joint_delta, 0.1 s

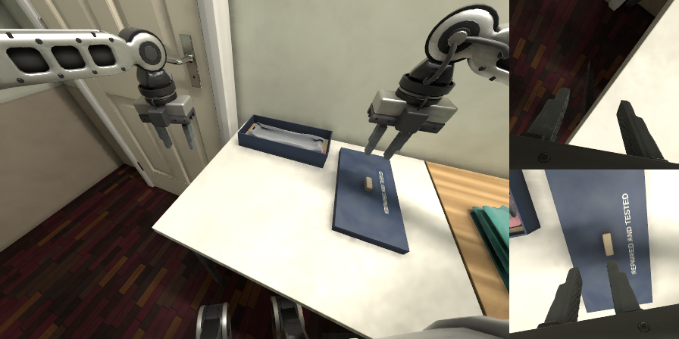R joints 100 71 -86 112 -82 101 -111, 386 -321 135, 0 0 -100, -45 -89 0, 29. L joints 107 31 -106 83 105 -85 40, 506 152 103, 0 0 -100, -18 -98 0, 55. Torso joints 287. Base. Head -6 46. Camera 120 -9 382, 69 -7 -72, -11 -99 0

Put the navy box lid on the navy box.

R502539506513501510490500 B500500500
